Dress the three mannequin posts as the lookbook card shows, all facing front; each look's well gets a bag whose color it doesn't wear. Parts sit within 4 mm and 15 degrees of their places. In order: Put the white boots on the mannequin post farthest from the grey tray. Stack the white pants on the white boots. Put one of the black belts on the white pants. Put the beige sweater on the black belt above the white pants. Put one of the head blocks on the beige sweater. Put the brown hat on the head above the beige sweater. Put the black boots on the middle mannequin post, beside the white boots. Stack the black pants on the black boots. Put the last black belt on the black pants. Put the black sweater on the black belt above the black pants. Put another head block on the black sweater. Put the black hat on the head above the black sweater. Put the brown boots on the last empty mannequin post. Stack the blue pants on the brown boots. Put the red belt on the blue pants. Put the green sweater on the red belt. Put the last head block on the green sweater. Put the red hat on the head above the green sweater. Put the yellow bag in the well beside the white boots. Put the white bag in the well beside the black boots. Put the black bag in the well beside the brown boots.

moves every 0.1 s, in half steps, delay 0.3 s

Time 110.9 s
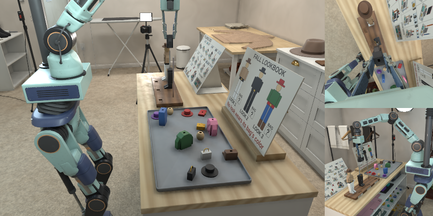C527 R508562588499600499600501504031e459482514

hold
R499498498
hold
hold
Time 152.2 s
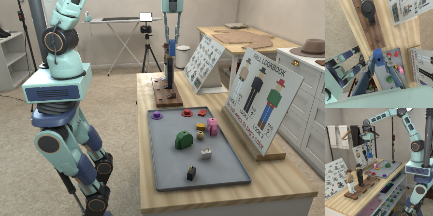C527 R510558553500600499600500507027e443469499

R502528506
R500520500
hold
hold
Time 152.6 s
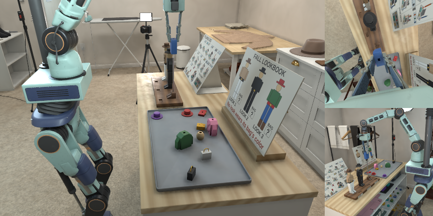C527 R512561560500600500600500510027e448472502

R500500500
R501506502501498502500
R499514503
R499514503
R498510501
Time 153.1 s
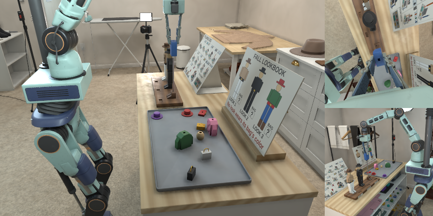C527 R512563560500600500600500510027e449473502

R500508500
R502508499
hold
hold
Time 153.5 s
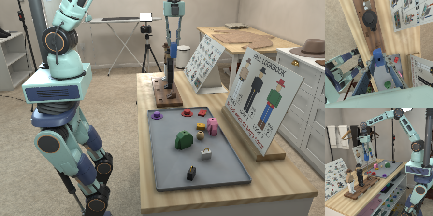C527 R512565560499600500599501511027e450473502

hold
R498514501
R498530501
R498550501
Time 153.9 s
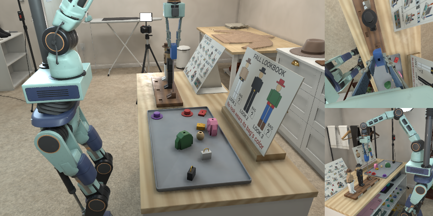C527 R512566560499600500599501511027e450474502

R501566502
R501580502
R501590502
R498592501
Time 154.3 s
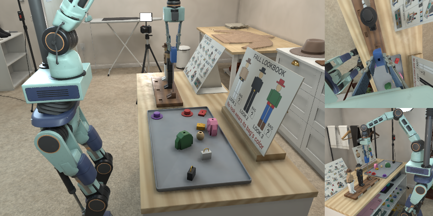C527 R512572560499600500599501511027e452475502

R498592501
R501584502e536534507
R501578502e534536508
R499562503e526528508
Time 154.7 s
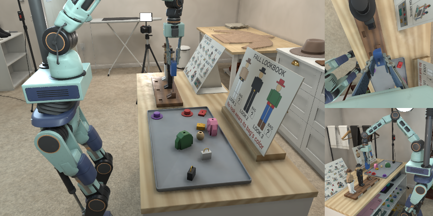C527 R512591560499600500599501511027e459480504

R498544501
R499526503
R499518503500500500513
R501508502
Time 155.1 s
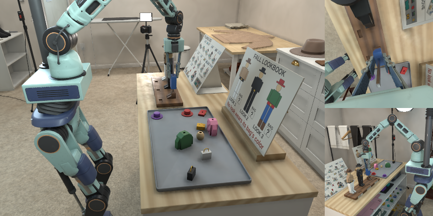C527 R512609560499600500599501511027e466488506

hold
hold
hold
hold
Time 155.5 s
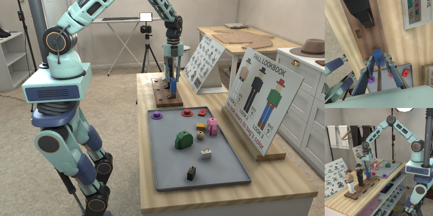C527 R511612561499600500599501511038e467489507

R500484500
R500464500
R499438498
R501416497500498500522
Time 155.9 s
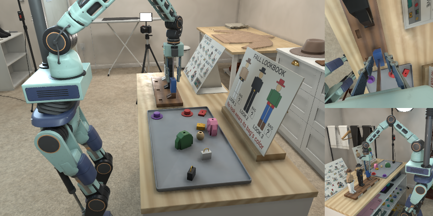C527 R511612560499600500599501511040e467489506

R508398493500494500500
R512388485500490500500
R511394484500488500500
R512414485498488501500
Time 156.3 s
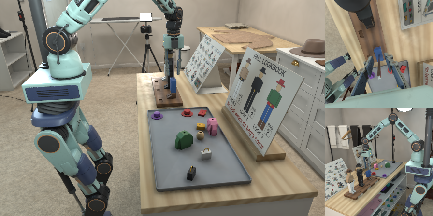C527 R512600560499600500599501511041e462484504

R514442485499488503500
R518474479499486503500
R524512471500480500500
R528544465500472500500
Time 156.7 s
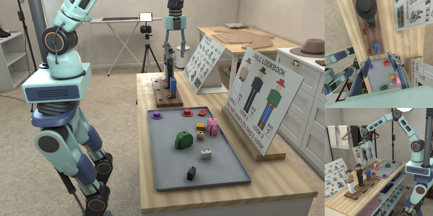C527 R514578557500600500598500519062e454477501

R537572454500466500500e540538470
R545588445500460500500e547548463
R549594439499456498500e549554463
R550594441501456497500
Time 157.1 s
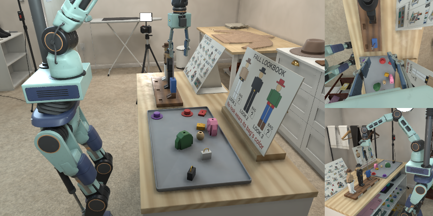C527 R519578551499600500594501534062e457479497

R547596440501454497500
R549598437499454498500
R548596442499456498500
R545596445499458498500
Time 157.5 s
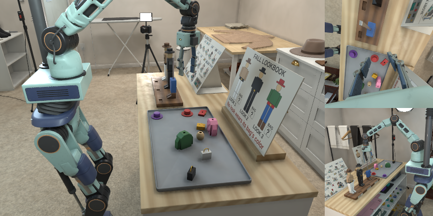C527 R529598539499600500579501562062e468491489

R539590451501464497500
R531580460501472497500
R521560474499482498500
R513540487499490498500
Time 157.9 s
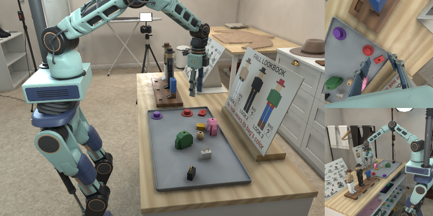C527 R540622525499600500551501586062e478510481

R505520496
R499506498
hold
hold
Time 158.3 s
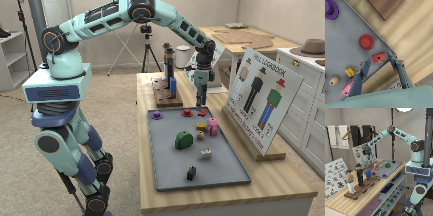C527 R544633520499600500540500592062e481517480

R500510500500498500500
R499522498
R499526498
R498520501500500500482
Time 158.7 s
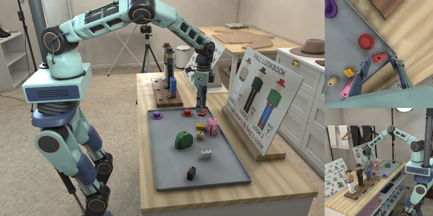C527 R544634520500600500540500592062e481517480

R498512501
hold
hold
hold
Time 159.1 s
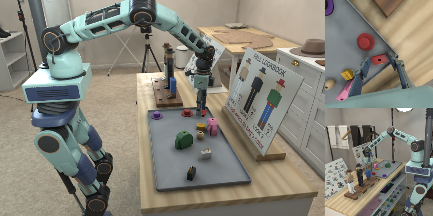C527 R544639520499600500539500592062e482520480

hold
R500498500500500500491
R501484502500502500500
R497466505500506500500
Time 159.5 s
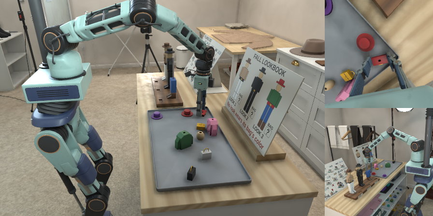C527 R544639520499600500539500592052e482520480

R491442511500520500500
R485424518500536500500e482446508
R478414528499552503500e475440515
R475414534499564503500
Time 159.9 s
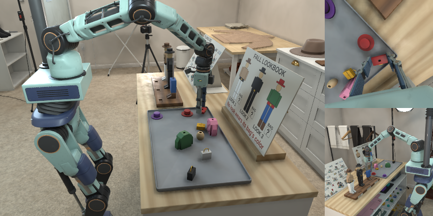C527 R543634520500600500543500590053e481518480

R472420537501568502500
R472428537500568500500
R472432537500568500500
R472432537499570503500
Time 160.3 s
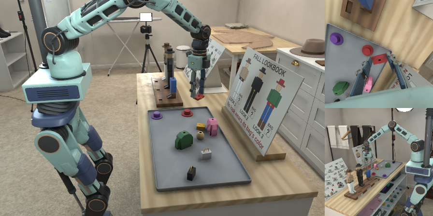C527 R539616526500600500575500566052e476504484

R472432537501570502500
R473434539501570502500
R472436537501568502500
R472434537501568502500
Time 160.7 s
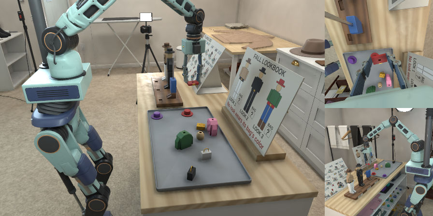C527 R532601534500600500598500519051e468491491

R472434537498568501500
R474438536498568501500
R476444535500566500500
R475452532501562502500
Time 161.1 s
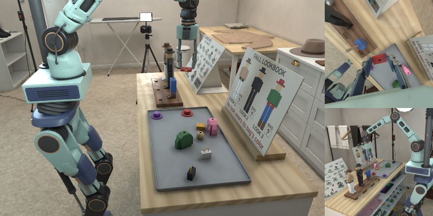C527 R527586542500600500595500468051e460482498

R477464531501560502500e479484518
R477474531500560500500e482488516
R477482531500558500500
R476486529500554500500
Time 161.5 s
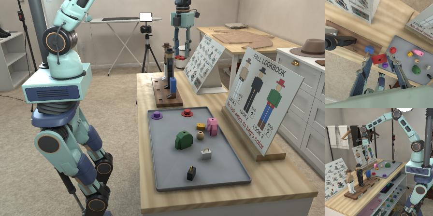C527 R521575550499600500568500427051e452475504

R483492525500544500500
R487498519500534500500
R490506514501528502500
R491514511501524502500
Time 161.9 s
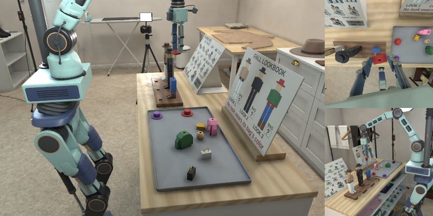C527 R516571556500600500533500406051e448473508

R492526509500516500500
R496530506500510500500
R499520503
hold
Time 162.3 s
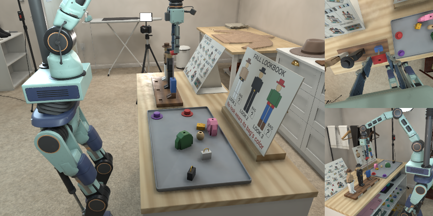C527 R514573559499600500513500401051e447473511

hold
hold
hold
R502500499499500504500
R503500501501500508500
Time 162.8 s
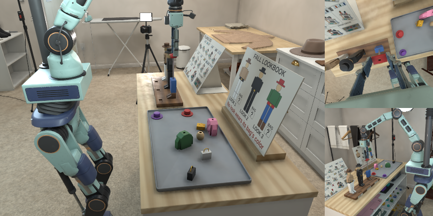C527 R514576560499600500510500401051e448473512

R504500501501500508500
R502500499501500510500
R502500499501500510500
R504500501501500508500
